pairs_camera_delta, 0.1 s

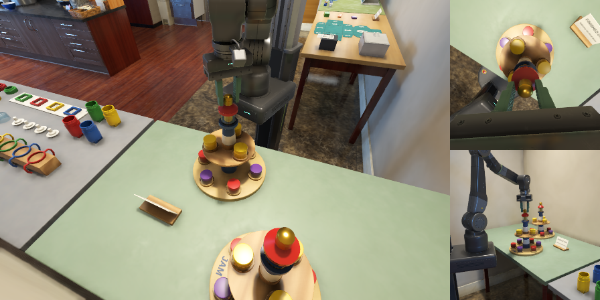R 9 -139 575, 2 70 72, -94 26 -22, 35. Base. Camera 626, -3 -70 -72

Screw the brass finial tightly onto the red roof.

position x=+0 y=+0 z=+0 grip=+1
